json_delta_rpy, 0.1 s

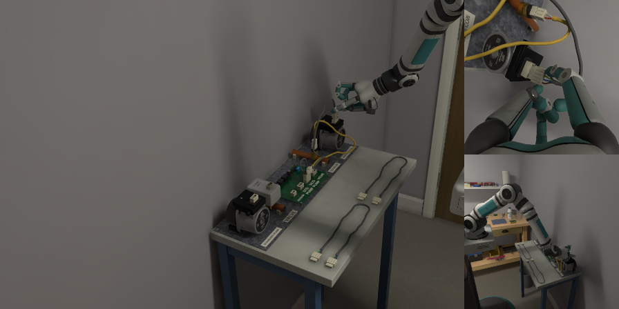R 661 -285 165, 80 27 -54, 59 -45 67, 39, tips 0 28 100, 26 -10 152, 16 22 108, -16 22 108, -7 2 143. Base. Camera -16 1241 1010, 52 -68 -52, -82 -56 -9

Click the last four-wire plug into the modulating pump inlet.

{"arm": {"position": {"x": -0.2, "y": 0.3, "z": 0.2}, "rotation": {"roll": 0.5, "pitch": 0.1, "yaw": -0.1}}}
